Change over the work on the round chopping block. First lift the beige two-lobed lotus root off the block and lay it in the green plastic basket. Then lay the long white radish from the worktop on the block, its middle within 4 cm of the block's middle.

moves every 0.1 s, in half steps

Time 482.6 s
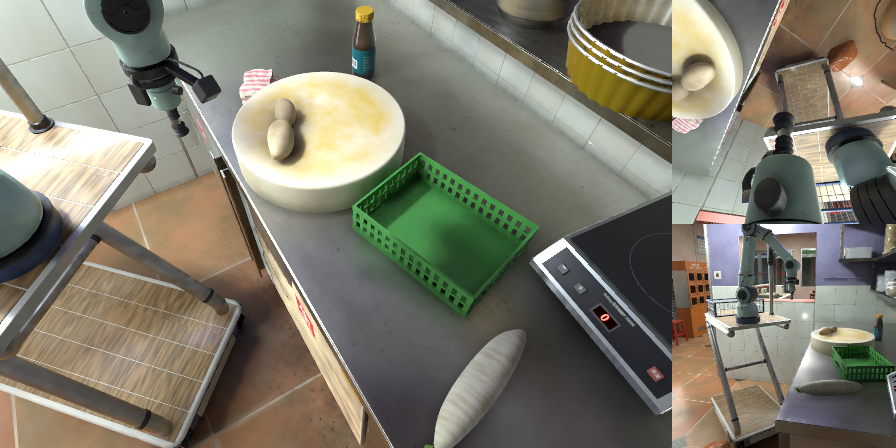C554 R443602370500600500472500404040e370494356

R497498501
R500502509501502498500
R506510521501506498500
R511520541502510496500
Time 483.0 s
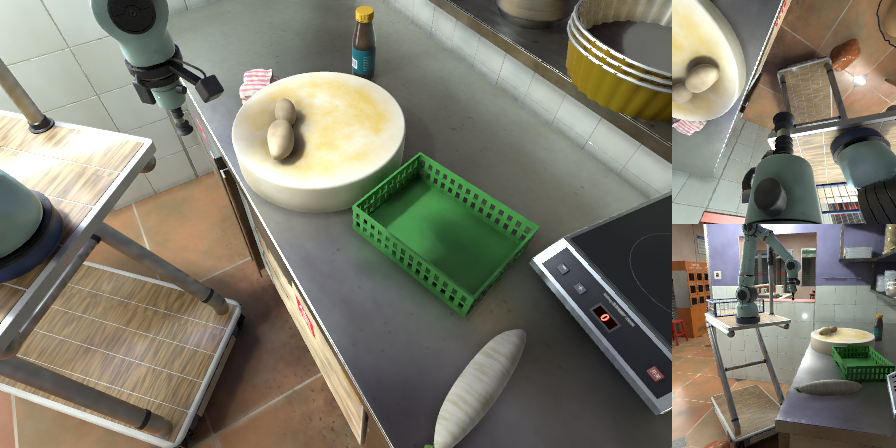C554 R443603372501600500470501405040e372494356

R519530561504516493500
R524538574505520489500
R525542581505522489500
R526542584507522490500
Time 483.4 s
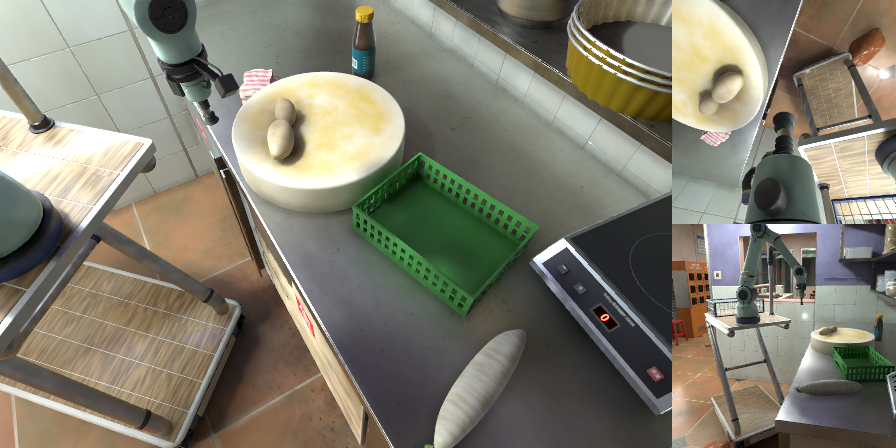C554 R449613390508600503455506411040e381497364

R528542585507522490500
R526542584505522489500
R526544584505522489500
R526550579507522490500
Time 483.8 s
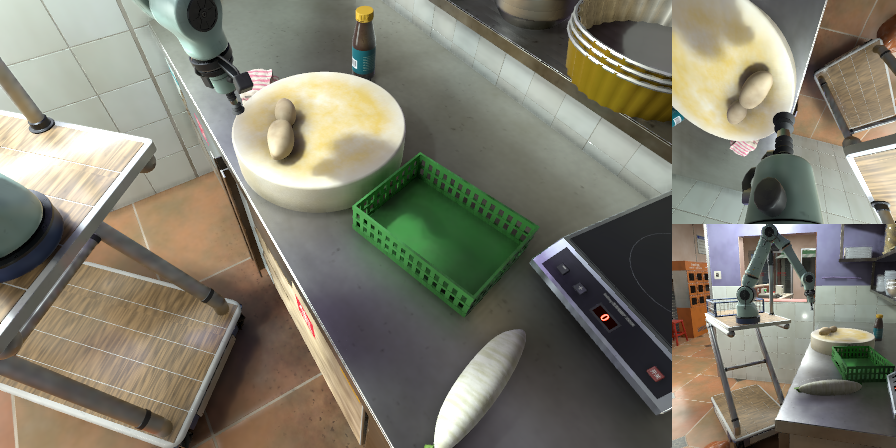C554 R455623409516599505441514420040e391502377

R528554574507522490500
R527558567505520489500
R525560554504518491500
R519554538504512493500
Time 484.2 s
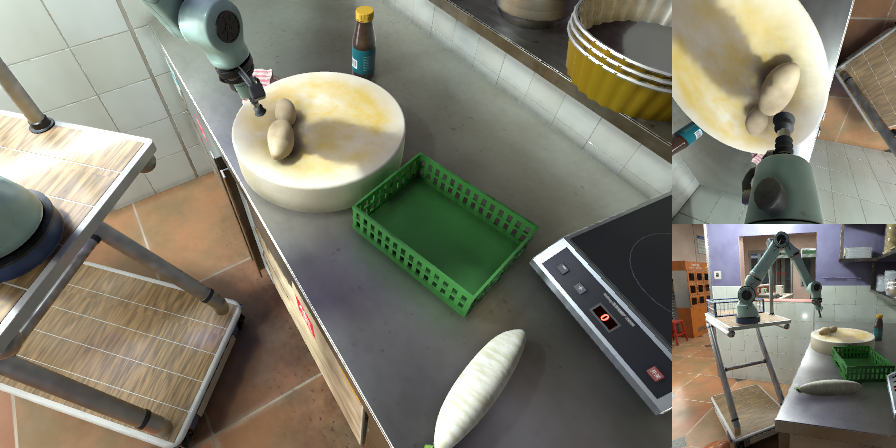C554 R462637422523597506431520430040e397512396

R513540520503506495500
R505524507
hold
hold
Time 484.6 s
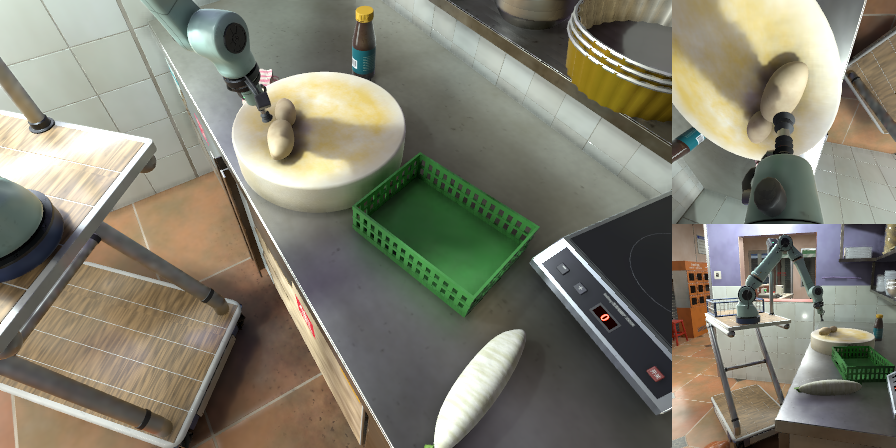C554 R463641424525597506431522431040e399517402

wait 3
R496496498
hold
hold
R498500499500500500460
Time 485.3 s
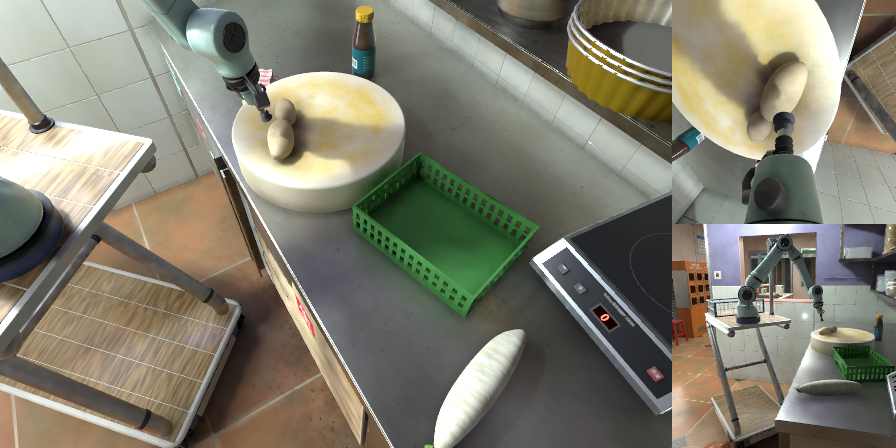C554 R463641424525597506431522431040e399517402

R500510500
R504524500
R508536502
R508540502
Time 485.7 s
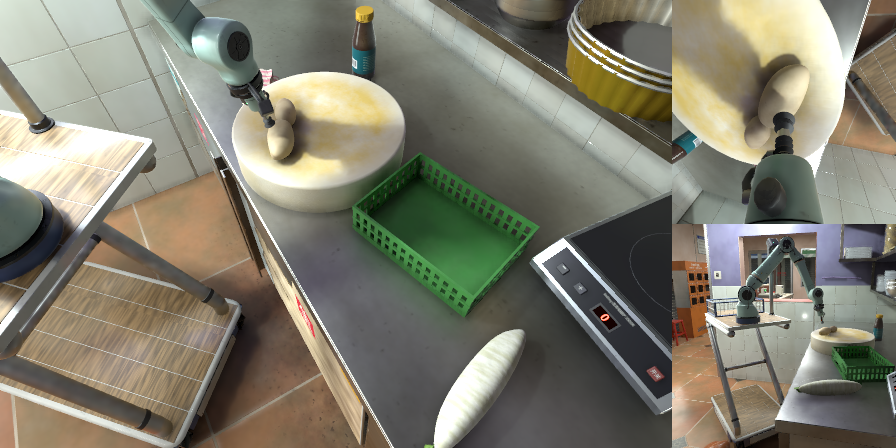C554 R464646424524597506431522431000e401520405

R506532501
R503522499
R503516499
R502512501
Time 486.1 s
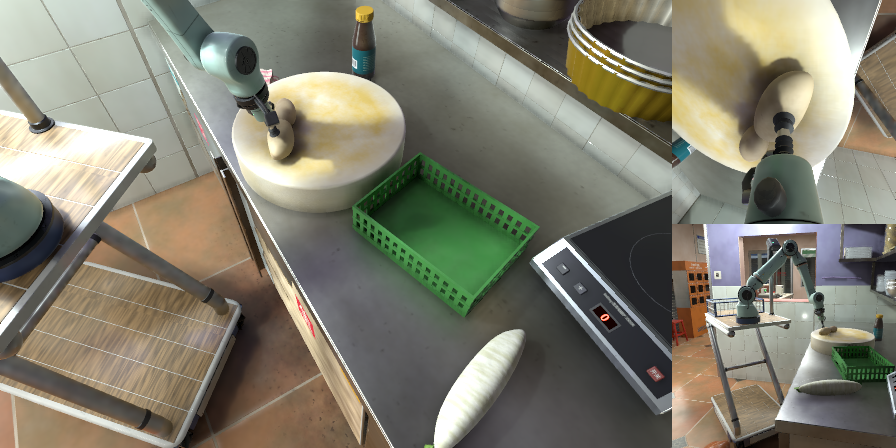C554 R466652424525597506431522431000e405525409

R500506500
hold
hold
hold
R500494500
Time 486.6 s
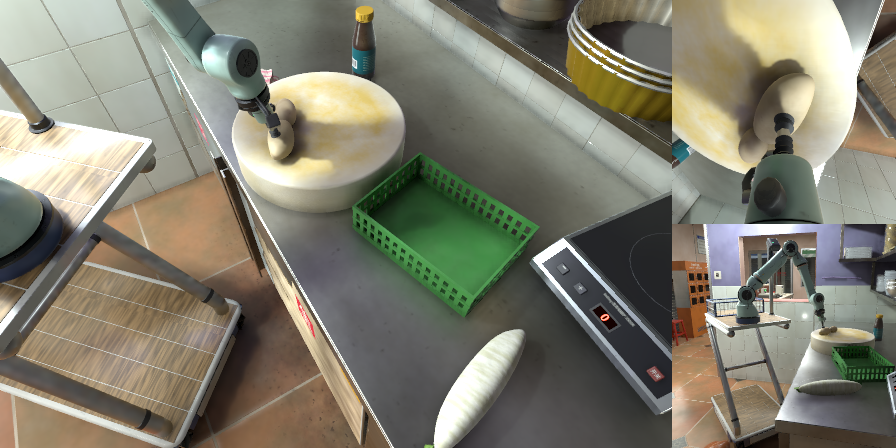C554 R466653424525597507431522431000e405525409

R500486500
R497476501
R497470501
R498460499
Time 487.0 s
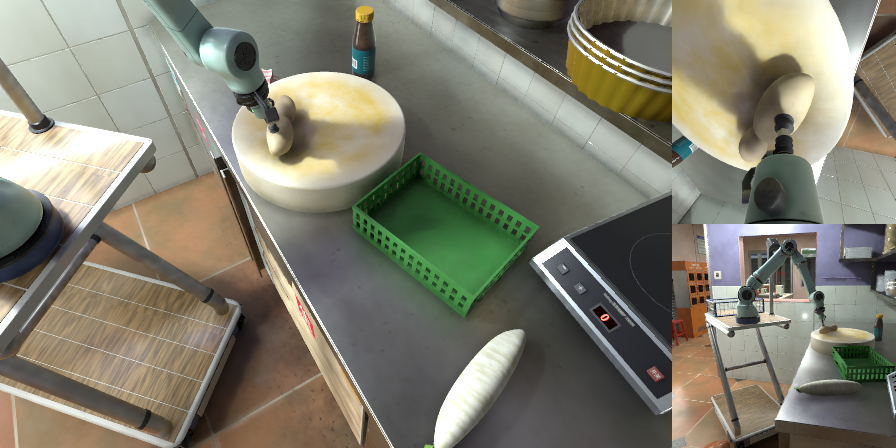C554 R466649425525597506431522431000e403523407

R500454500
R499460502
R499470502
R498482499
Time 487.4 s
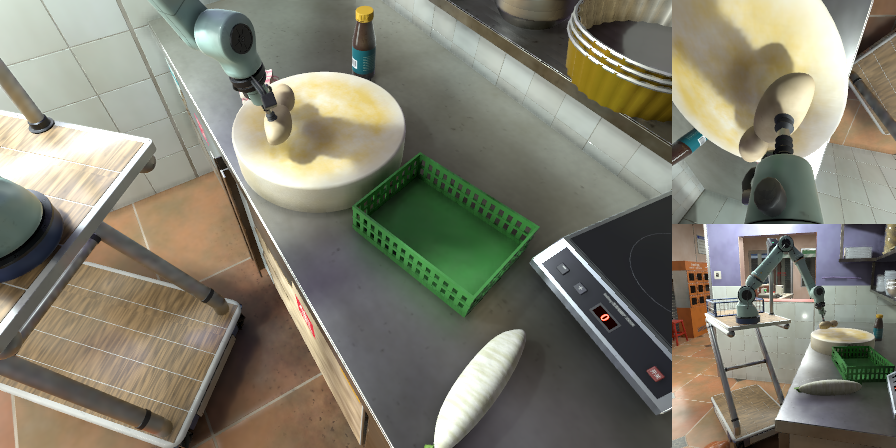C554 R466642425525597506431522431000e401518403

R498494499
hold
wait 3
R499498502
hold
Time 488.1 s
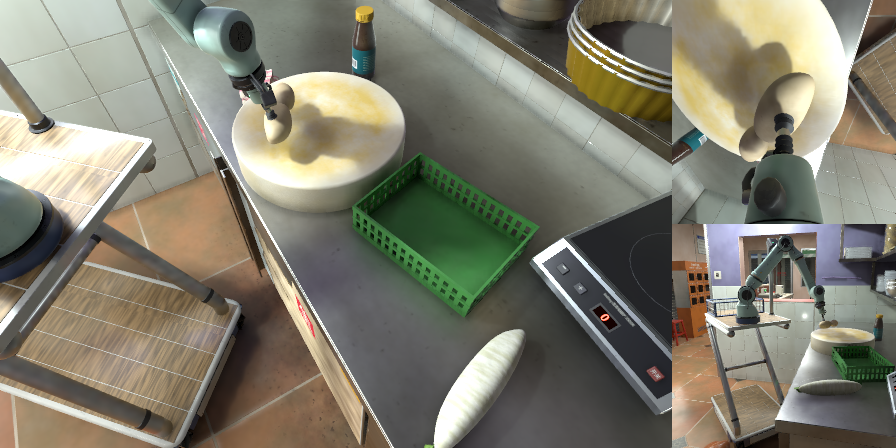C554 R466641425525597506431522431000e400518402

hold
hold
R511498492
R527498482502498501500
R544498468502494501500
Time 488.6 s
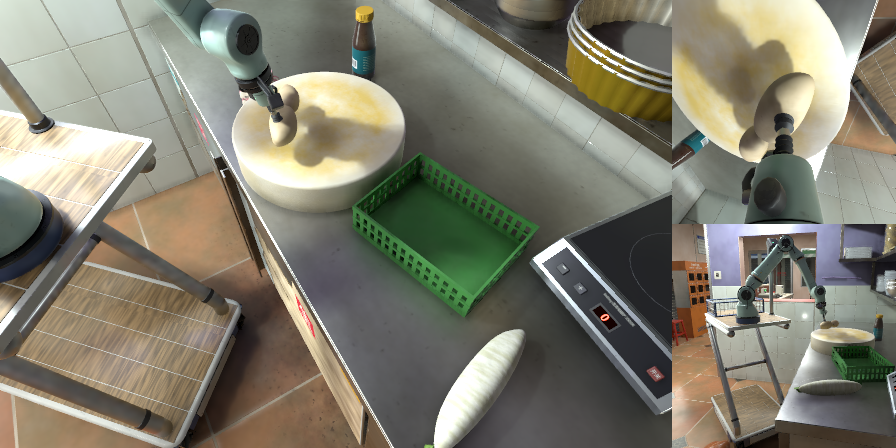C554 R470641422524597507432522430000e403518401

R559498457503490499500
R572498448503488499500
R581498439500488500500
R586498438500488500500
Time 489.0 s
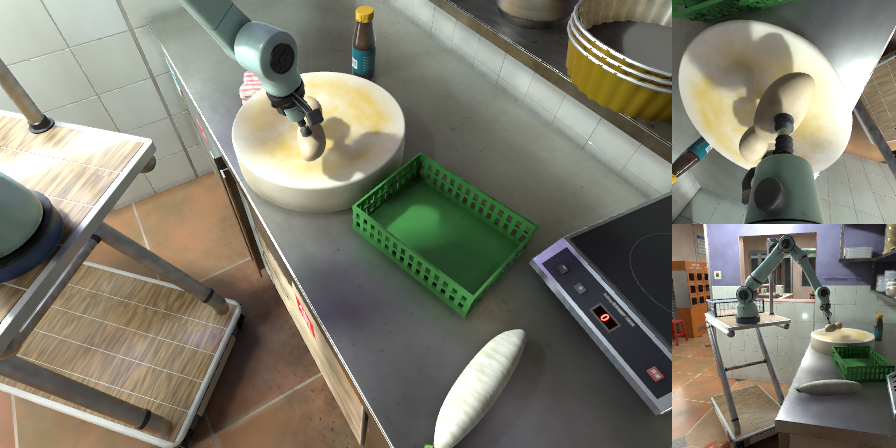C554 R485641412523597509437522425000e416520389

R585500439503486499500
R585498439503486499500e564524420
R585498439500486500500e560530423
R585498439500486500500e557534425
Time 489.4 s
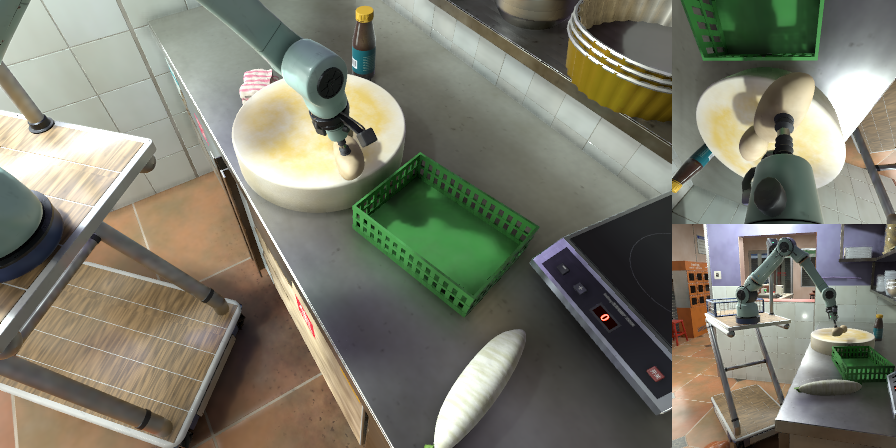C554 R507642397522597512447522418000e431526373

R585498439503486499500e551540427
R585498439503486499500e550544429
R585498439501486498500e546550433
R585498439501486498500e544556437
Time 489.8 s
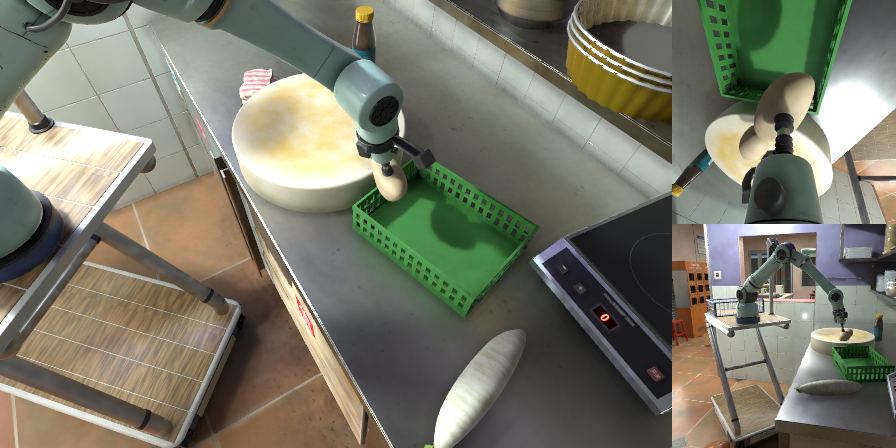C554 R526642383521597515457523413000e442536357

R583500440502486501500e543562443
R585504441502488501500e543572450
R584510443501488498500e543582457
R578528445501488498500
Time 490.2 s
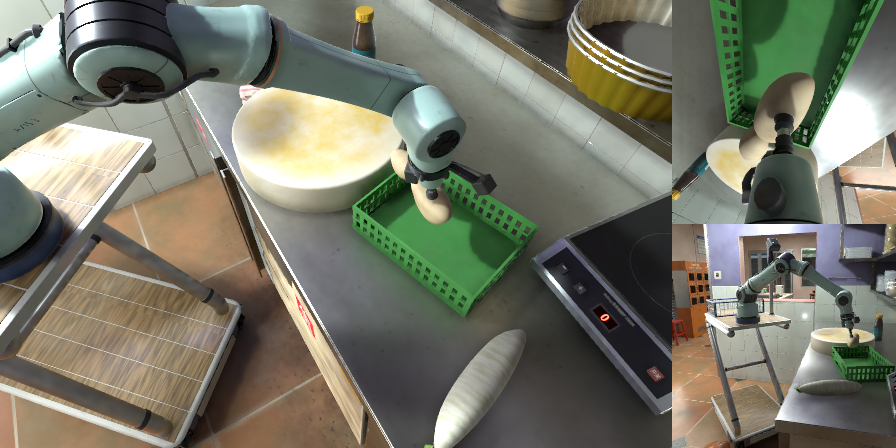C554 R545645370518597517466523409000e452552346

R568550451501490498500
R547572467501492498500
R527586482500494500500
R510580494
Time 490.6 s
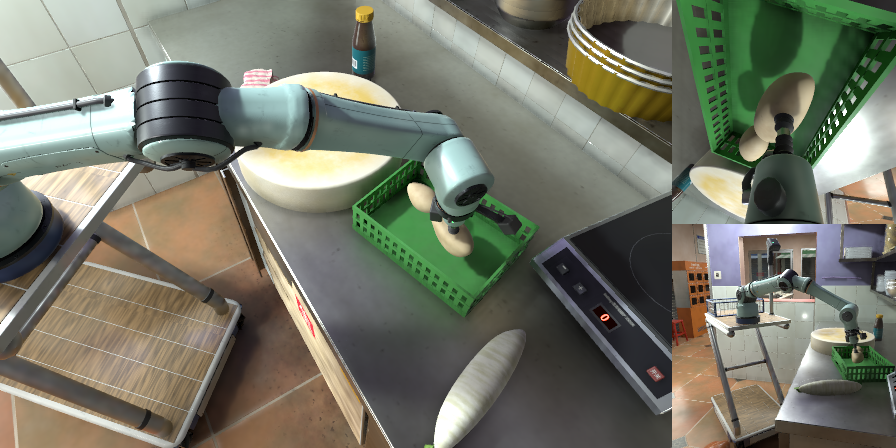C554 R555662363517597518471523407000e459574344

R503566499
R499544502
R496528503
R497516501
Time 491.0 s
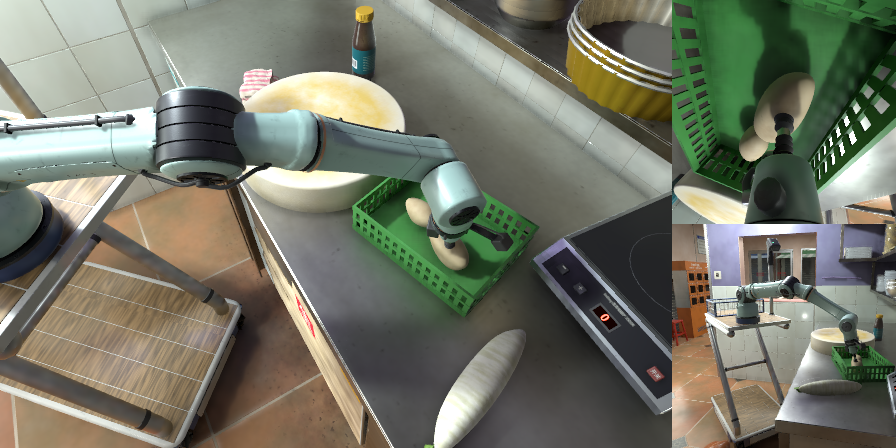C554 R555672363517597518471523407000e461583345

R499514502500500500530
hold
R497500501
hold
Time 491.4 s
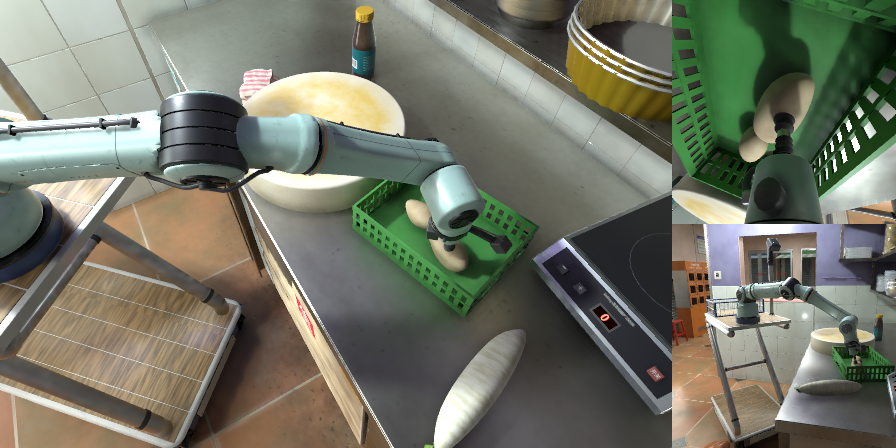C554 R555674363517597518471523407040e461584346

R497498501
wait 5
R497496501
hold
hold
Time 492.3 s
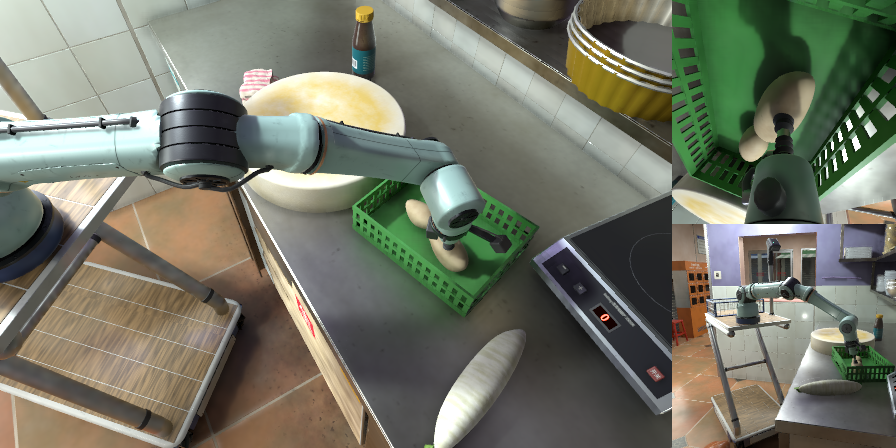C554 R555674363517597518471523407040e461584345

hold
R495484497
R494468495
R491450487498500499500
R486438478495498497500
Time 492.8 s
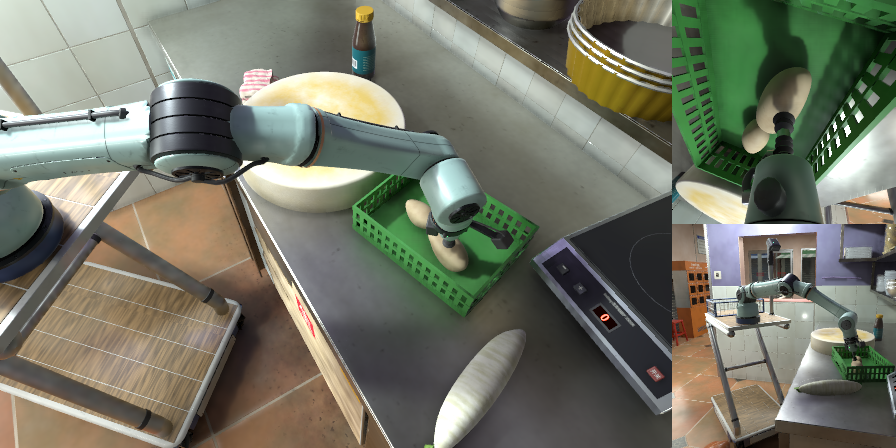C554 R554669362517597518471523407040e460578344

R484432459485494495500
R482436442477490493500e478426485
R482454429471488490500
R482472418468488489500
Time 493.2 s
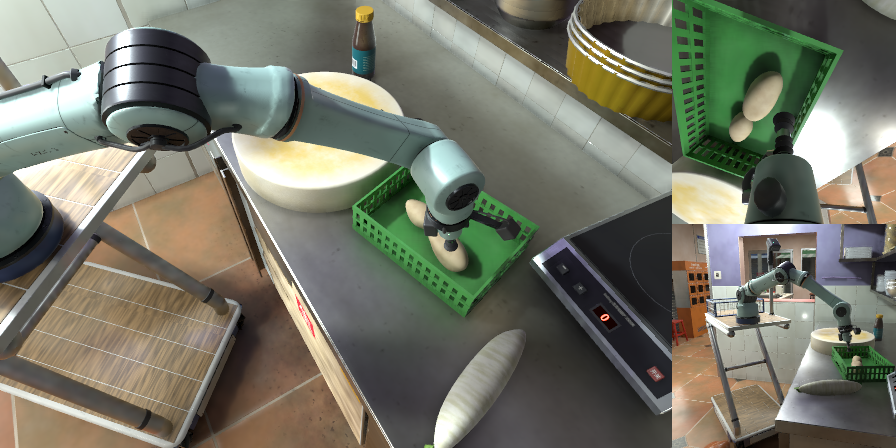C554 R551656352521597506477511403040e456562341

R485490412468488489500
R488500412466488488500
R488508412466488488500
R489512412466488488500
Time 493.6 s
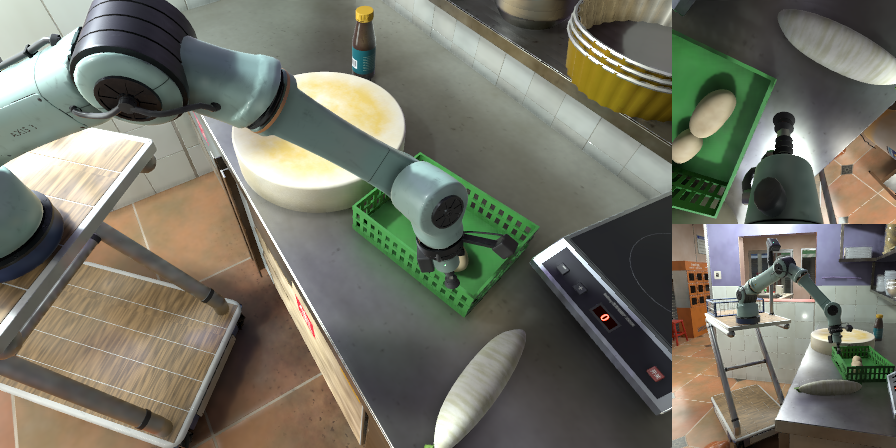C554 R548655330532593482487485402040e453556344

R494518412466488488500
R498524417466488488500
R506530425470488490500
R509532440476490490500
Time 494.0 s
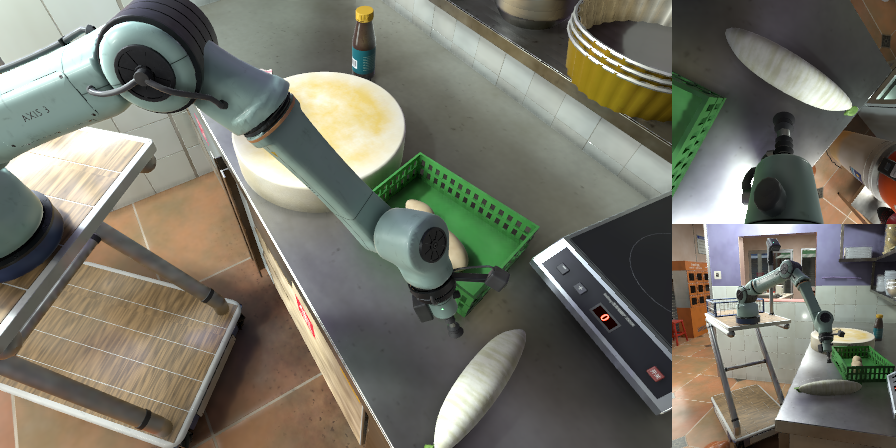C554 R548661311542583463494462408040e456561354

R510526461483494494500
R511518478
R505510489
hold
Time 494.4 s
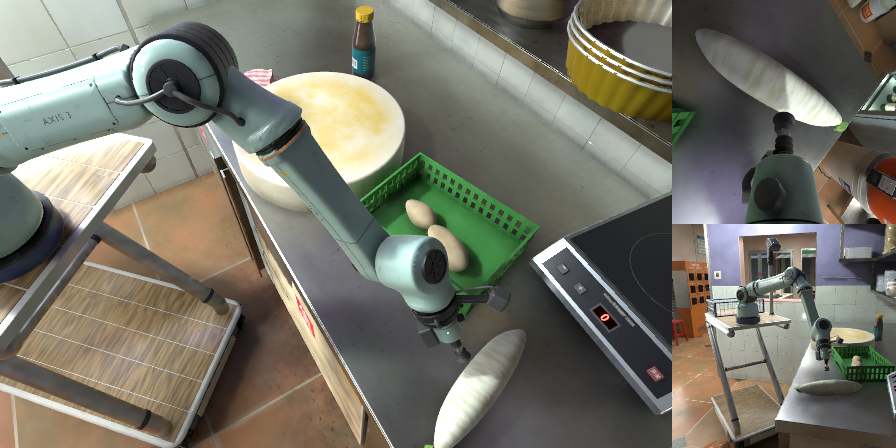C554 R550666305545579459496456410040e458570358

R497498501
hold
R500500500498500499460
R504510495
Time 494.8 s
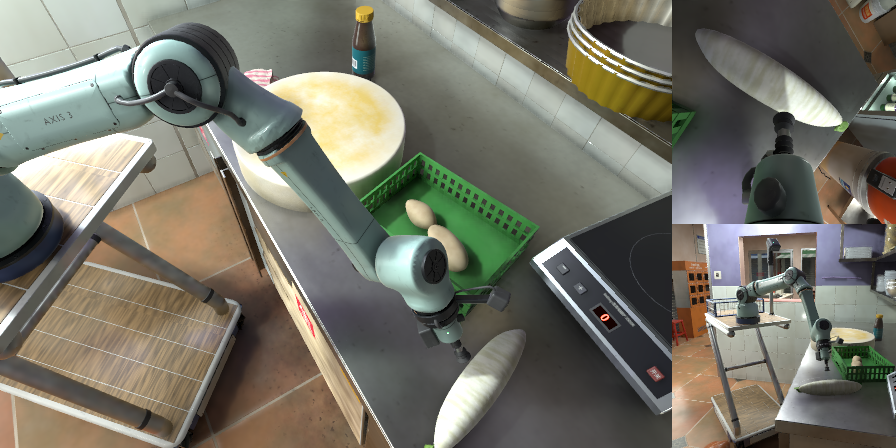C554 R550666305545579458495456411040e458570359

R512520490
R517528484
R519532480
R514526485
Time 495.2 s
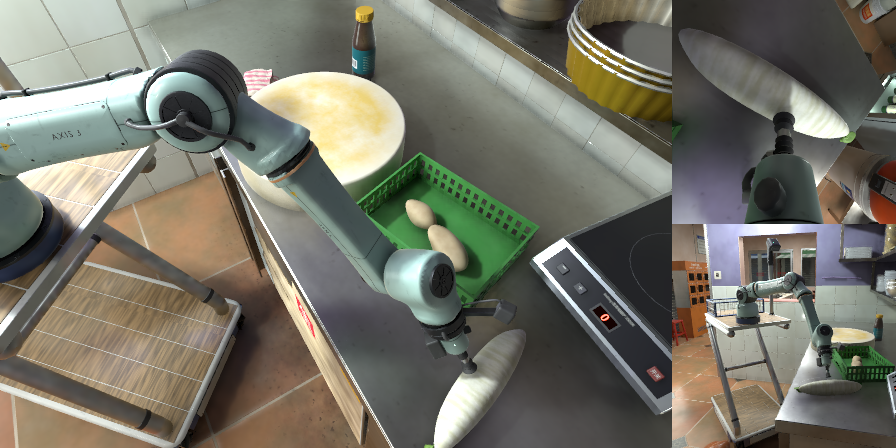C554 R554673302545579458495455411000e460578353

R510516489501500498500
R507512495
R505508494
R504504497
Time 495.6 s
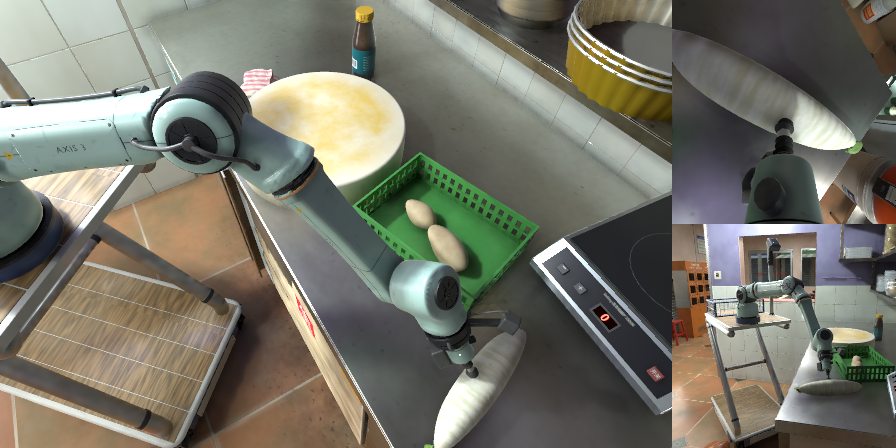C554 R556676300546579458495455411000e461582350

hold
R500504500
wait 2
R497494501
R499484502
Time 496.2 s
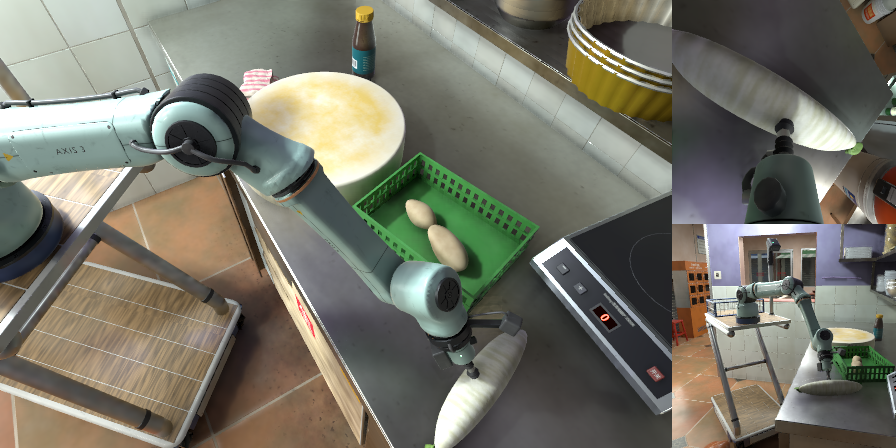C554 R556676300546579459495456410000e461582350

R500464500e495470488
R499446502
R496428505
R494424508
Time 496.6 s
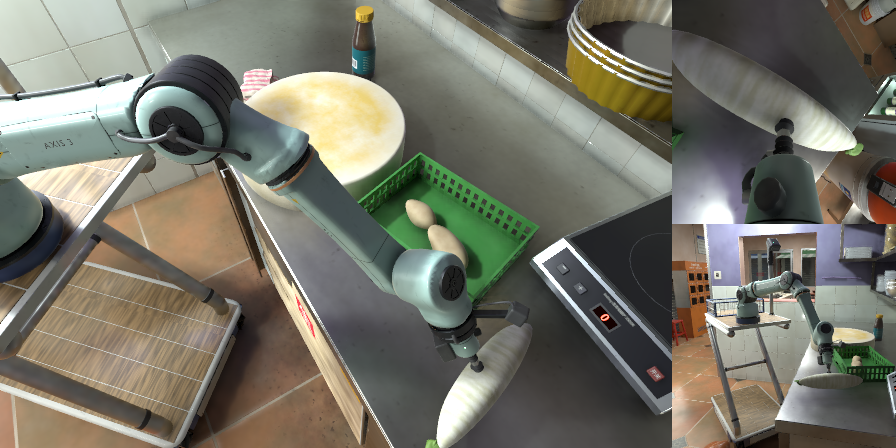C554 R556666300546579459495456411000e459573348

R496436509
R496456507500500500500
R496476505
R497488501
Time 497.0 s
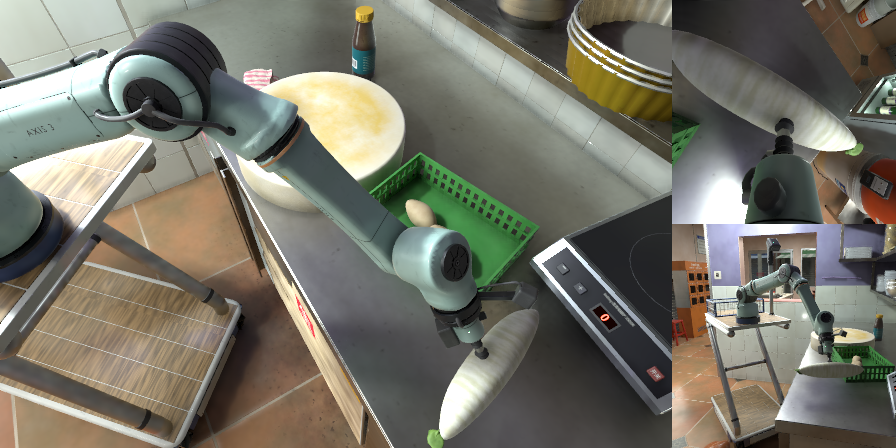C554 R555657302545579459496456410000e457565348

hold
hold
R494488513
R488482525
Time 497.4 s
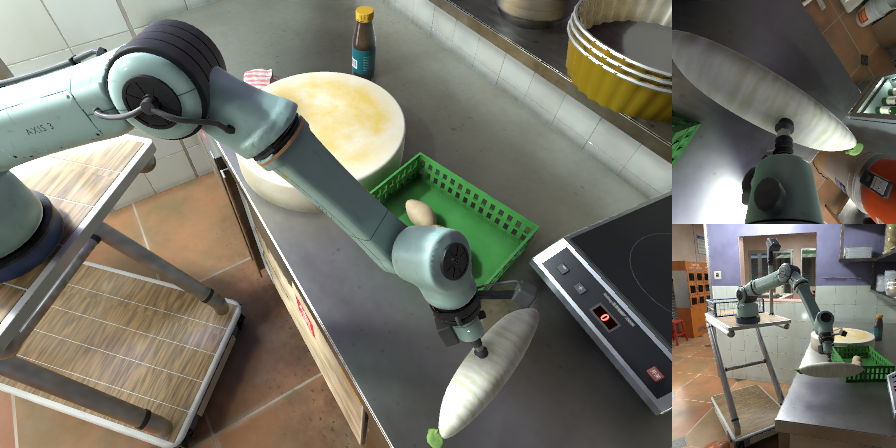C554 R555656303545579459496456410000e457564349

R479472543
R471466559
R466460575
R460458583
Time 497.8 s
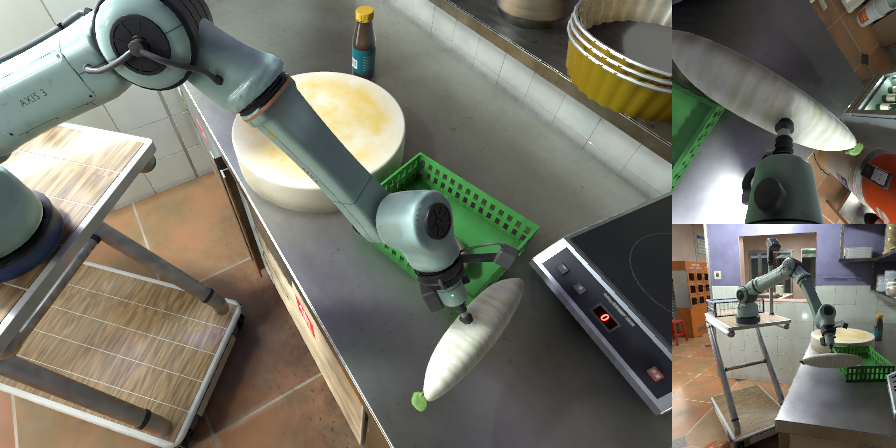C554 R550651313546579459496456410000e453556361

R456460590499500497500
R455466592
R457474592
R457478592
